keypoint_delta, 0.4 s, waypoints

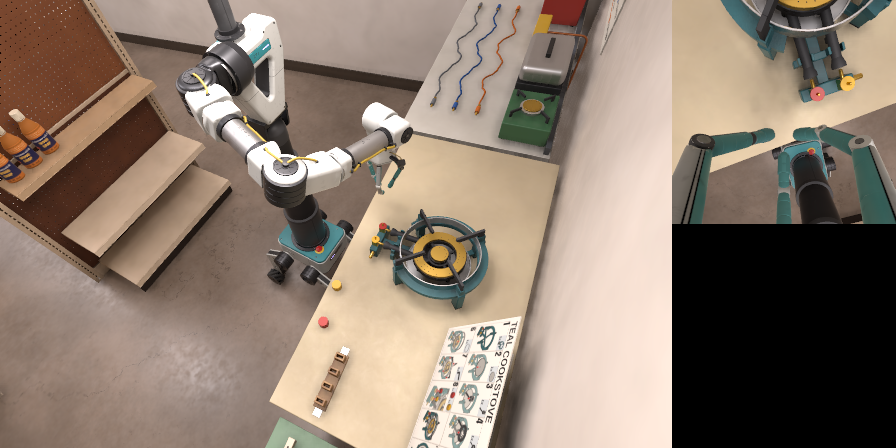R 16 1031 848, 0 100 0, -98 0 -22, 26, tips 0 -20 200, 17 10 200, -17 9 199. Base. Camera 1222, -12 82 56, 99 14 0

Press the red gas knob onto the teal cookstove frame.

R451513448552490493506505482t500488500i510506500m489506501 B500500500
